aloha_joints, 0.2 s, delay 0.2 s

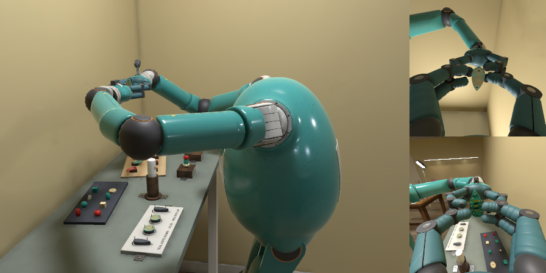R joints 60 44 -23 100 -53 51 -135, 460 1 358, -1 100 0, 100 1 1, 16, tips 0 -19 130, 12 15 130, -12 14 131. L joints 83 66 -63 102 -4 36 10, 458 -3 358, 0 -100 -3, 100 0 1, 29, tips 0 23 130, 12 -23 131, -12 -23 131. Torso joints 487. Base. Camera -1 1184 577, 16 -94 -30, -99 -17 -1
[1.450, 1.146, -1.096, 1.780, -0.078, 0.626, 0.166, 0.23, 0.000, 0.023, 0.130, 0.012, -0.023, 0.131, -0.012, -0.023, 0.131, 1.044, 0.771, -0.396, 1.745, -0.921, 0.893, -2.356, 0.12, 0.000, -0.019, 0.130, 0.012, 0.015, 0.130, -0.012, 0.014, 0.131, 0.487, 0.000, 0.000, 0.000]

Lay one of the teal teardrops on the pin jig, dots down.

[1.447, 1.150, -1.095, 1.787, -0.077, 0.624, 0.166, 0.23, 0.000, 0.023, 0.129, 0.012, -0.022, 0.131, -0.012, -0.022, 0.131, 1.044, 0.771, -0.397, 1.745, -0.922, 0.893, -2.355, 0.01, 0.000, -0.015, 0.128, 0.012, 0.012, 0.129, -0.012, 0.012, 0.129, 0.487, 0.000, 0.000, 0.000]
